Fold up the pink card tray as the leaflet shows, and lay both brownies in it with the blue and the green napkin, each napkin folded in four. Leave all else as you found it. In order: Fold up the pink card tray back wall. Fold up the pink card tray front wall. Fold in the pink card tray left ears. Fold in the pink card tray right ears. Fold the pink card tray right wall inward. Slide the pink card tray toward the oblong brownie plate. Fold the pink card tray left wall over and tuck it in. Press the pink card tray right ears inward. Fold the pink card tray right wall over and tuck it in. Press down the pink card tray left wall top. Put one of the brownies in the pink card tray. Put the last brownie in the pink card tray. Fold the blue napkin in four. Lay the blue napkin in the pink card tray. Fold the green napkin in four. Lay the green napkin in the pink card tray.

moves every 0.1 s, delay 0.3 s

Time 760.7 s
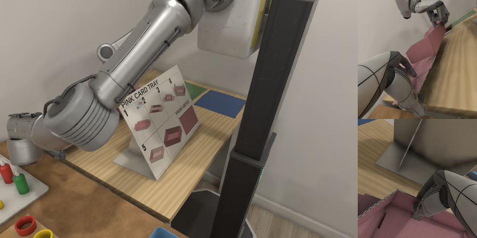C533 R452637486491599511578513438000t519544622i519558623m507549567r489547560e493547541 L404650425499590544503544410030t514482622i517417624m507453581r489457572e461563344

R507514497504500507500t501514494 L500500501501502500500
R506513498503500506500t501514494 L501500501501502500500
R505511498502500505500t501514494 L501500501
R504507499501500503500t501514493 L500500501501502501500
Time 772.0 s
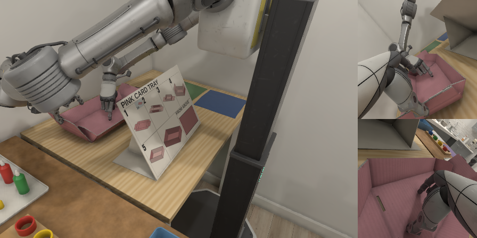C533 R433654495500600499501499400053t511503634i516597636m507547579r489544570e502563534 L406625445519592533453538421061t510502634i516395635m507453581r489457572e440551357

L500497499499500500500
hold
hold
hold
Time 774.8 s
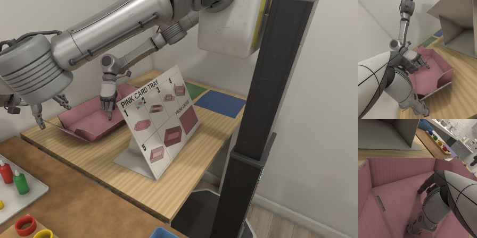C533 R433654494500600499501499400053t511503634i516597636m507547579r489544570e502563534 L397622431516595528452532418093t510501635i524392636m506392635r489393631e439545354

L493507487t501496500m500505500r500505500
L493507486500500500500t501496500i500500499
L493507486t501496500i500502500m500505500r500504500
L493508486t500498500i500501500m501500500
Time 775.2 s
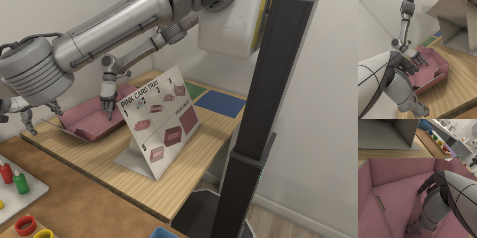C533 R433654494500600499501499400053t511503634i516597636m507547579r489544570e502563534 L393625424517594529452533419086t510500634i525398636m506398635r489399631e438547356

L495509490501500500500t500491501i500508501m500503500r500505500
L500513498t500499500i500501500m500501500r500501500e495508516
L503516504501500499500t500498500i500503500m500505500r500504500e495509519
L504517506501500499500t500499500i500503500m500505500r500504500e496511521
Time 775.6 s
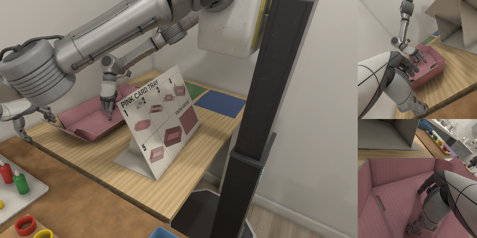C533 R433654494500600499501499400053t511503634i516597636m507547579r489544570e502563534 L390628418517594529452534419078t511496634i525400635m506403635r489403631e437549359

L506514509502500499500t500497500i500504500m500505500r500505500e498511518
L510505515502500499500i500504500m500505500r500504500
L513497519502500499500t500498500i500503500m500505500r500504500
L514494521502500499500t500497500i500504500
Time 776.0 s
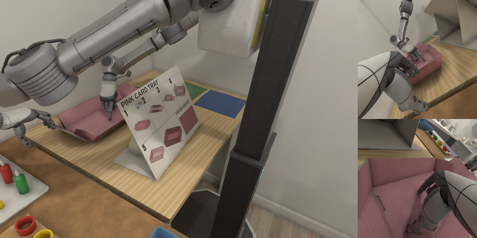C533 R433654495500600499501499400053t511503634i516597636m507547579r489544570e502563534 L390635418519593531453537420070t512492634i525405636m506407635r489408631e436552366

L514497522502500499500i500504500
Rt500499500 L514499522501500499500t501497500i500504500
L514499521500500499500t501497500
L513498520500500499500t500495499i500503499m500503500
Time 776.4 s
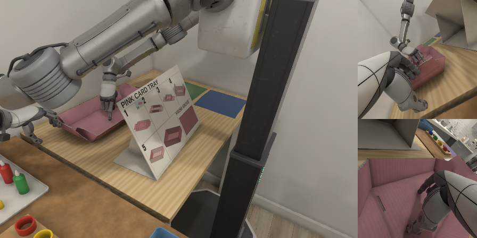C533 R433654494500600499501499400053t511503634i516597636m507547579r489544570e502563534 L393635424520592535453540421062t512490634i525409636m506414635r489412631e438554365

L512498519501500499500t501486498i500508499m500506499e500501502
L512499518502500499500t500499500i501500500m500501500
L511499518503500499500i500497501m500498501
L512500518503500498500t499506501m500496501
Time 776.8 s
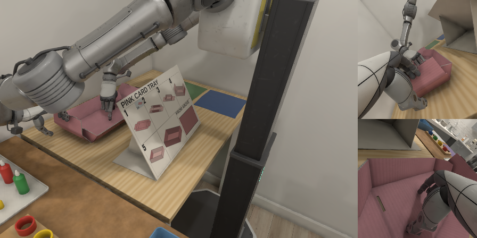C533 R433654494500600499500499400053t511503634i516597636m507547579r489544570e502563534 L399633434522590537454544422055t513485634i525414635m506413635r489413631e439556364

L511501518503500498500i500499500
L510503516503500498500m500497500
L509506514503500499500m500497500
L509507513503500499500i500499500
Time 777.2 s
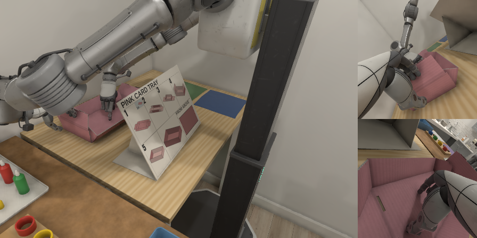C533 R433654495500600499500499400053t511503634i516597636m507547579r489544570e502563534 L403633441524588541455547424052t513483634i525414636m506415635r489413631e440557365

L507506511502500499500
L504504506501500499500
Li500498500
Lm500501500
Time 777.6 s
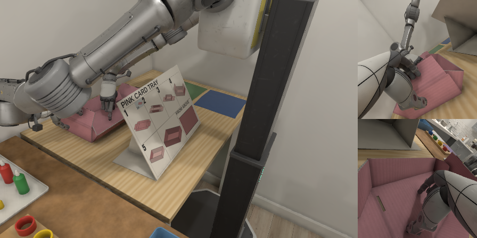C533 R433654495500600499500499400053t511503634i516597636m507547579r489544570e502563534 L407635447526586545456552426054t513484634i525415635m506413635r489413631e441561368

hold
L502500505t500501500i500497500
L502500513
L502502519t500503500i500495500m500498500r500498500e495502515
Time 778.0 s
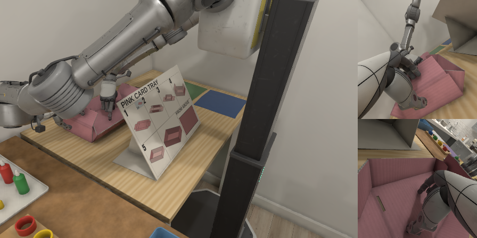C533 R433654494500600499500499400053t511503634i516597636m507547579r489544570e502563534 L408636449527585546457553427054t513484634i525415635m507413635r489413631e442562369

L500508519i500494500m500497500e495504520
L499511515499499501500e495505520
L498511509497499502500m500497501
L497508506496500503500i500501500m499497501r500499500
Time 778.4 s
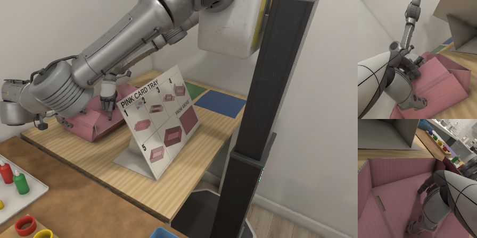C533 R433654494500600499500499400053t511502634i516597636m507547579r489544570e502563534 L408637454527585546457553427057t513486634i525413635m507413635r489412631e441563372

L497507505496500503500m499498501
L497506504494500503500t500498499i500503500m499503500r500501500
L497505504492499504500t500496499m500502500
L497504503490499506500t501489499i499506500m500505500r500504500
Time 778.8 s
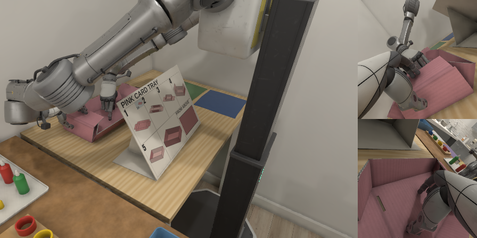C533 R433654495500600499500499400053t511502634i516597636m507547579r489544570e502563534 L406641457525587543456550426062t512487634i525410635m507409635r489411631e440564377

L497504502490500506500t501478497i499512499m499509499
L497504501490500506500t501480497i499513499m499510499r500504500
L497505501491499505500t501476493i499520497m499514498
L497504500492499505500t500489497i499515498m500510499r500507500
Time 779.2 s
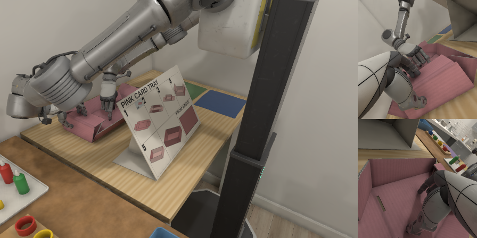C533 R433654495499600499500499400054t511502634i516597636m507547579r489544570e502563534 L405643458520592534453539421053t514479633i525412635m507408635r489414631e438562377

L498503500493500504500t499496500i499510499m500507500r500507500
L498502500493500504500t498503502i500505500r500508500
L497503501493500504500t497509502i500502500m500502500
L497503500495500504500t497508502i500501500m500501500
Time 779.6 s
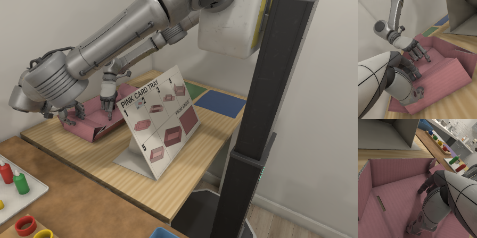C533 R433654495500600499500499400054t511502634i516597636m507547579r489544570e502563534 L404645458514596523451527417024t517461630i525422635m506420634r489420631e437560376

Lt498504501i499502500
Lt499508502i500499501m500501501r500496500
L500501499499499501500r500495500
hold
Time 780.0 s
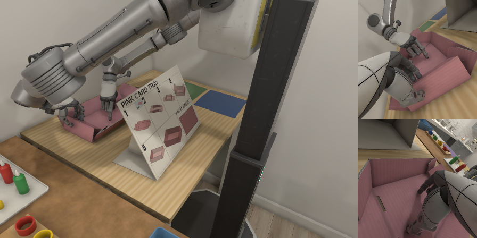C533 R433654495500600499500499400054t511502634i516597636m507547579r489544570e502563534 L403645458509598516450519416031t515469633i525422635m507421635r489425631e435558377

Lr500499500
Li499502500m500503500r500501500
L499502497501500499500
L497502494503500498500m500504500r500501500
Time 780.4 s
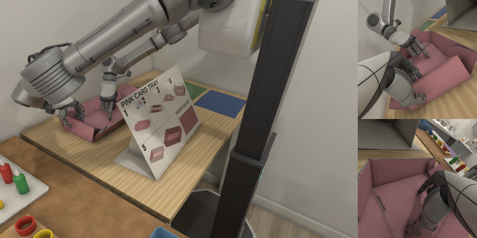C533 R433654495500600499500499400054t511502634i516597636m507547579r489544570e502563534 L403645458509598516450518415039t514476634i525421636m507420636r489420631e435558376

L497502491504500497500i500502499
L497502490504500497500t500498500i500503499
L498503492504500498500i500504499m500504499r500502500
L498503493504500498500i500501500m500503499r500501500
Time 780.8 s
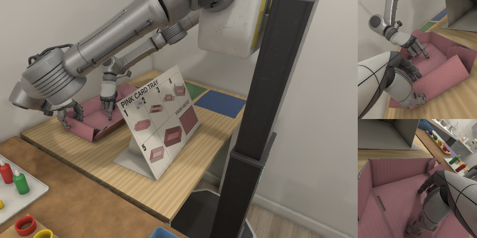C533 R433654495500600499500499400054t511502634i516597636m507547579r489544570e502563534 L402645457511598519450522416039t514476634i525421636m507421636r489421631e436558377

L498504493503500498500t500498499r500503500
L498504494503500498500t501492498i500503499m500502499r500505500
L498504494503500498500t500493499m500502500r500505500
L498503495503500498500t500495499i500503500
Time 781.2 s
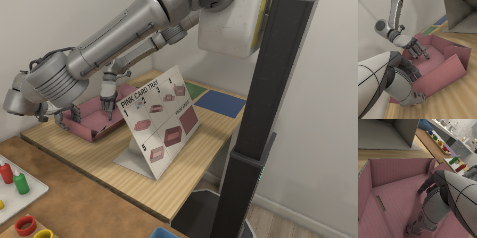C533 R433654495500600499500499400054t511502634i516597636m507547579r489544570e502563534 L401646454515596525451529418035t514474634i525423635m507423635r489423631e437560377

L498503495503500498500r500501500
L498502496504499498500t500498500i500502500m500502500
L499502497504500498500t499498500
L500502497503500497500t500498500i500502500m500502500
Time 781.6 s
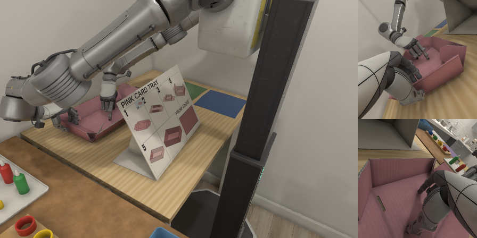C533 R433654495500600499500499400054t511502634i516597636m507547579r489544570e502563534 L400647452518594530452535419026t516467633i525425635m507425635r489428631e437562380

L499501498503500497500t499498500i500502500m500503500
L500501497504500498500t499498500
L500502497504500498500t500498500i500502500
L499502497503500498500i500503500m500503500
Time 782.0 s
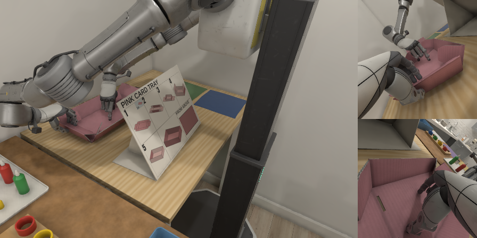C533 R433654495500600499500499400054t511502634i516597636m507547579r489544570e502563534 L399648451521591535454541421023t516465633i525427635m507426635r489428631e437563383

L500501499502500498500t500497500
Lt500498499
Lt500497499m500503499
L502499500t500496499i499503500m499504499
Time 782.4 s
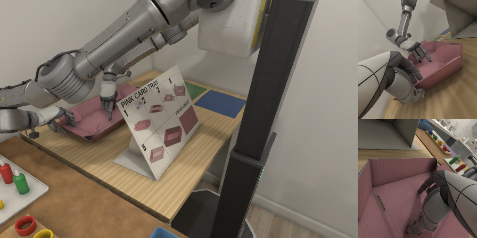C533 R433654495500600499500499400054t511502634i516597636m507547579r489544570e502563534 L398648450524588540455547424020t516465633i525429635m507428635r489428631e437564389

Lt500495499r500501500
Lt500493498i500504499
Lt500492498i500504499m500504499
L502499501500500501500t500491498i500505499r500501500
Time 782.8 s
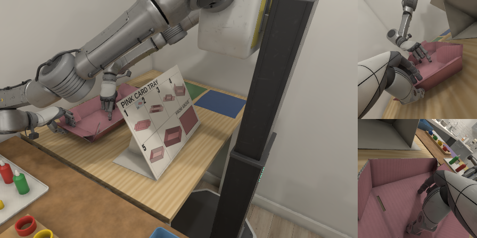C533 R433654495500600499500499400054t511502634i516597636m507547579r489544570e502563534 L398648450525588541456548424019t516464633i525429635m507428635r489428631e436564390

L503498502499500501500t500490497m500504499
L503497503498500501500t500493498i499504499m500503499
L504497504498500502500t500498500i500501500m500501500
L504496505498500502500t500501500i500500499m500499500e499496493
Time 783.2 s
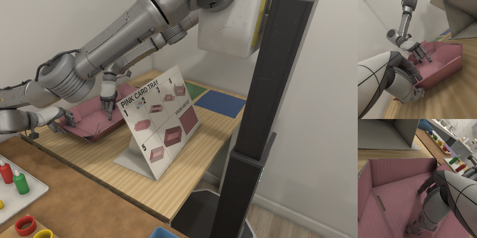C533 R433654495500600499500499400054t511502634i516597636m507547579r489544570e502563534 L398648450524588541455547424017t516463633i525431635m506430635r489429631e437564390

L504496505497500501500i500499500r500499500
L503496504498500501500t500498499i500501500r500499500
L503496504500500500500t500498499i500501500
L503495503503500499500t500499499i500498500m500498500r500497500
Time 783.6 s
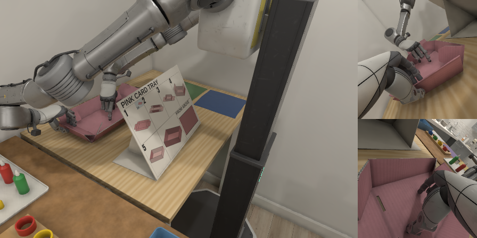C533 R433654495500600499500499400054t511502634i516597636m507547579r489544570e502563534 L399648451522590538454544423020t516466634i525430635m506430635r489429631e437564385

L502495502504500498500t500503499i500493500m500494500r500494500
L502495502503500498500t500500499i500497500m500498500r500498500
L503496502503500498500t499503500i500495500m500496500r500497500
L503495502503500498500t499504500i500497500m500497500r500498500
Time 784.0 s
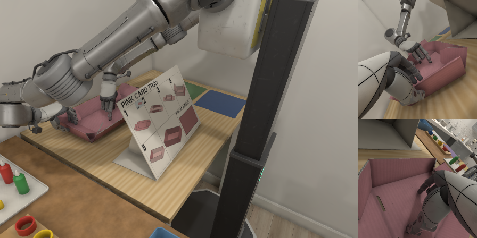C533 R433654495500600499500499400054t511502634i516597636m507547579r489544570e502563534 L400646452523589539454545423025t515469634i525428635m506427635r489427631e437563384

L502495500504499498500t499508500i500495500m500493500r500494500
L501494500506500497500t499505500i500499500m500496500r500497500
L501494500507500496500t499506500i500496500m500494500r500495500
L501493501506500497500i500496500m500494500
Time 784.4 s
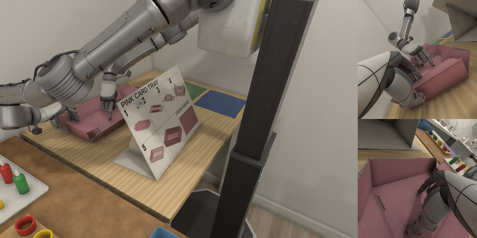C533 R433654495500600499500499400054t511502634i516597636m507547579r489544570e502563534 L400645453526587543456550425036t514475634i525422635m506422635r489423631e437564385

Ri500503500 Li500495500m500498500
Lm500501500
Lt500499500m500503500
Li500501500
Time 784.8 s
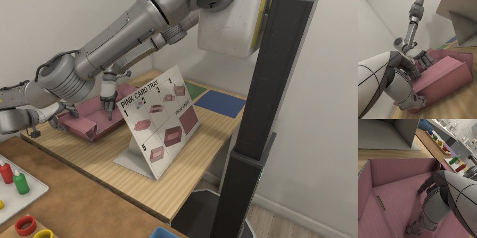C533 R433654495500600499500499400054t511502634i516597636m507547579r489544570e502563534 L400642453529582550459558430049t513481634i525418635m506415635r489417631e437564389

Lt500494500i500503500m500501500r500504500
Lt501488499i499506499m500503499
Lt501483498i499508499m500504499
L503498500t501488498i500505499
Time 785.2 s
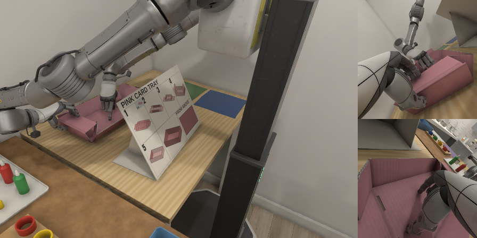C533 R433654495500600499500499400054t511502634i516597636m507547579r489544570e502563534 L400642453529581550459558430050t513482634i525416635m506415635r489417631e437564390

Lt500495499i500503500m500503500r500503500
Lt499499500r500504500
L502499501500500500500t499502500r500504500
Lt499502501i500500501
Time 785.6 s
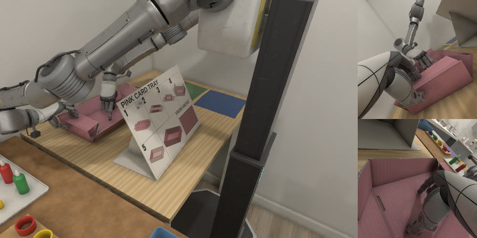C533 R433654495500600499501499400054t511502634i516597636m507547579r489544570e502563534 L400642453529581550459558430035t515472633i524422635m506419635r489420631e437564389

R504498500500499500500t500499500
R505490499498497500500t500500501m500500501r500500501 Lr500501500
R504482499497496500500t499498500i500504500 Lt499505500i501498500m500500501r500494500
R504478499496496500500t499497500i500504500 Lt499507500i501495500m500497501r500491500
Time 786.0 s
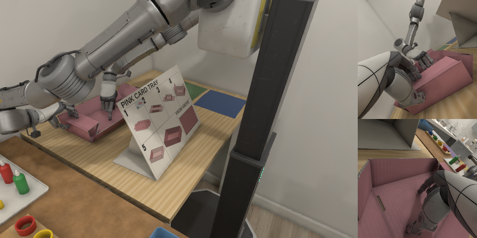C533 R433654495500600499501499400054t511502634i516598636m507547579r489544570e502563534 L401642453530581550459558430036t515473634i524423635m506420635r489425631e437564389

R509479497495495499500t499496500i500504500 Li500494500m500496501
R515480491493492499500t499496500i500504500 Li500497500r500497500
R519481488493490499500t499496500i500503500 L502498500m500498500
R521481487493489499500t499496500i500503500 Lt500501500
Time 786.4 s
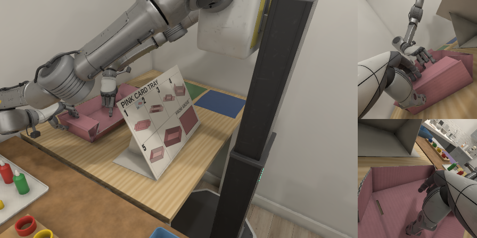C533 R434647494500600494506494400060t510499634i516604636m507547580r489544571e502561539 L400642453530581550459559430044t514479634i525419636m506419635r489418631e437565389

R524488487493489498500t499496499i500503499 Li500501500
R528498486493490497500i500501500
R532505486493490497500t500498499i501503499
R533507486492490498500 Lm500501500
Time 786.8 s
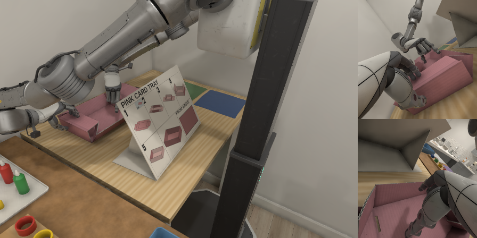C533 R441639488502599485520485403069t509493634i516608635m507547580r489544571e504560544 L400642453530581550459558430048t513481634i525417636m507416635r489417631e437564389

R525505490494493498500t500499500i500502499
R512502495
Lm500501500
R501500500 Lm500501500
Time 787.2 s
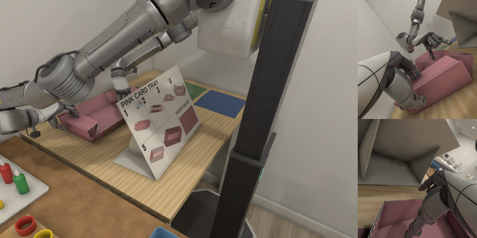C533 R453641483508597476532475409071t509491633i517609635m507547580r489544571e508564545 L400642453530581550459558430048t513481634i525417636m507416635r489417631e437564389

hold
R502499500 Lm500502500
hold
Ri502505499m499500506r500499502
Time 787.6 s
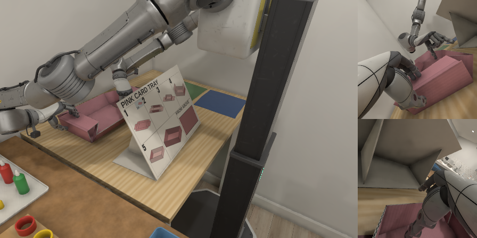C533 R455642481510596474534473410071t509490633i516608636m507547580r489544571e509565544 L400642453530581550459558430048t513481634i525417636m507416635r489417631e437564389

Ri504505499m499505525r500499517
Ri507504499m498531547r498514545
Ri506502500m498556545r497547555 Lm500502499
Ri504501500m498555525r499563539 Lm500503499
Rm503529506r501550513
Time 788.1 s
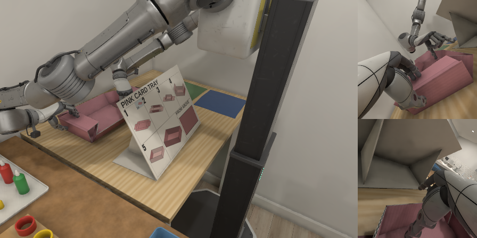C533 R455642481510596474534473410074t509490633i519611635m507549599r489542583e509565544 L400642453530581550459558430048t513481634i525417636m507416636r489417631e437564389

Rm503514500r502524500
Rm502507500r501511498
R501502501
R501514501
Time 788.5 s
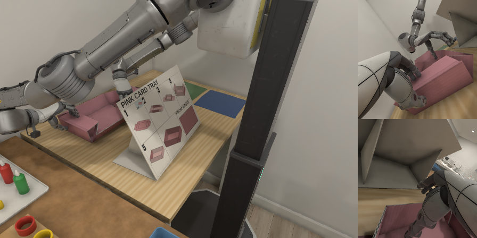C533 R455642481510596474534473410103t509490633i525613635m505606635r488606633e509565544 L400642453530581550459558430048t513481634i525417636m507417635r489417631e437564389

R502523500 Lm499503500
R502519499
R501510500
R501505501 Lm500503500
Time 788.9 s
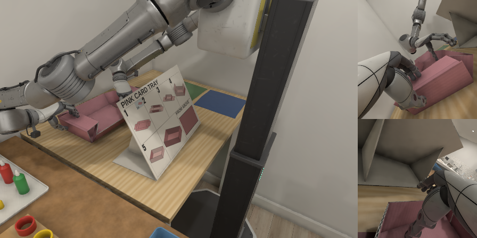C533 R455646481510596474534472410104t509490633i525613635m506613635r488613631e509566543 L400642453529581550459558430048t513481634i525417636m507417635r489417631e437564389

R502504501
hold
R502503501
hold
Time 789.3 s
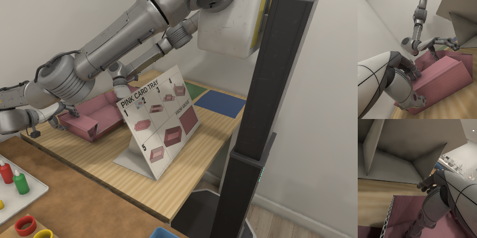C533 R455650481510596475534473410104t509490633i525613635m506613635r488613631e508568538 L400642453529581551459559430048t513481634i525417636m506417635r489417631e437564389

Rt500499500
R501502501499501500500
R500502500498505500500
R498502500498509499500
R497502500499511499500t500498499 Lm501503500
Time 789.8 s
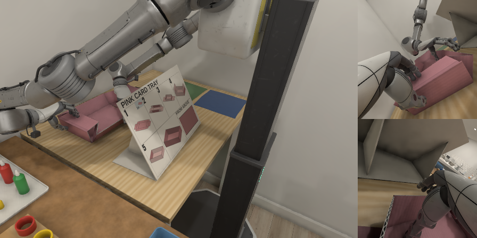C533 R455650481509597476534474410104t509491633i525613635m506613635r488613631e508568538 L400642453529581551459558430047t513481634i525417636m506417635r489417631e437564389

R497502500499512500500
R497501499498512500500t500497499
R497501500498513500500
R496501499499513500500 Lm500502500
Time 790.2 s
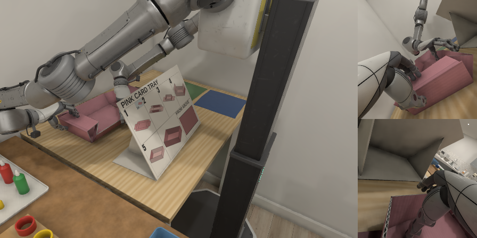C533 R454651480506597475524474406104t509491633i525613635m506613635r488613631e511569540 L400642453529581551459559430048t513481634i525417636m506417635r489417631e437564389

R497501500499512500500
R498502500499508499500r498498501
Rr497497501
Lm500502499
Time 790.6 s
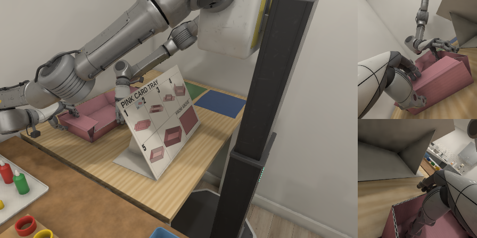C533 R451651480501596474508474404104t509490633i525613635m506613635r490615630e516571544 L400642453529581551459559430047t513481634i525417636m507418636r489417631e437564389

Rr497497502
hold
Rt500501500 Lm499501500
Rt500500499r497496501
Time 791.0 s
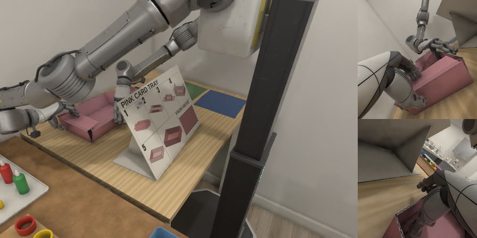C533 R451650479500596473502473404104t509489632i525613635m506613635r490614631e517572545 L400642453529581551459558430047t513481634i525417636m507418636r489417631e437564389

Rt500499499 Li500499500r500499500
R501501501t500497499r497495501 L502499502499500500500t500501500m500499500
Rt499495498 L504499504498500501500m501500500
L505498506497500502500t500502500i500499500m500498500r500499500
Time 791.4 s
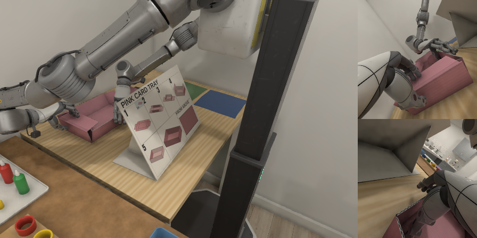C533 R451651479500596473502473404104t509489632i525613635m506613635r489615631e517572545 L401642453529581550459558430047t513481634i525417636m506418635r489417631e437564389

Rt500497499 L505498506496500502500t500501500
Rr499497501 L505497506497500502500t500502500i500498500m500497501r500498500
Rt500500499r500498501 L505498505497500502500t500501500i500499500r500499500
L504498505497500502500t500502500i500498500m500497501r500498500
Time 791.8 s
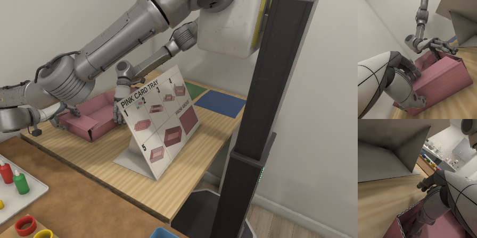C533 R451651479500596473502473404104t508486631i525613635m506613635r487613631e517572545 L401642454529583548458556429049t513482634i525417636m506417635r489416631e437565387

Rr500499500 L504498506497500502500
Rt500501500 L504498505
L503498502499500501500m501499500
Rt500501501r500501500 Lm501499499
